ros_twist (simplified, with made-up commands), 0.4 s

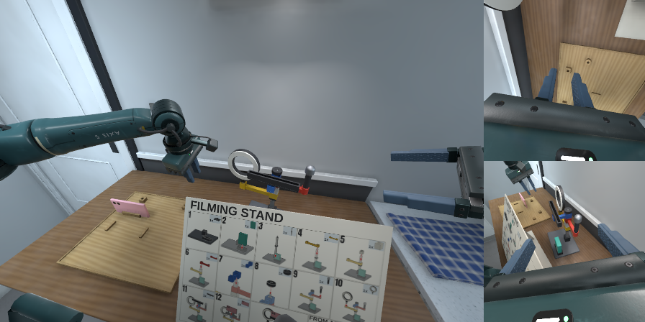R 417 -207 351, 47 80 -37, 88 -42 21, 110. L 481 259 228, 30 3 -95, -95 12 -29, 27. Base. Camera 117 20 531, 83 19 -53, 22 -97 0

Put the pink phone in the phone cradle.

right_twist: {linear: {x: 0.000, y: 0.000, z: 0.000}, angular: {x: 0.00, y: 0.00, z: 0.00}}
right_gripper: {position: 0.110}
left_twist: {linear: {x: -0.028, y: 0.263, z: -0.081}, angular: {x: 0.15, y: -0.01, z: 0.12}}
left_gripper: {position: 0.027}
cmd_vel: {linear: {x: 0.000, y: 0.000}, angular: {z: 0.000}}
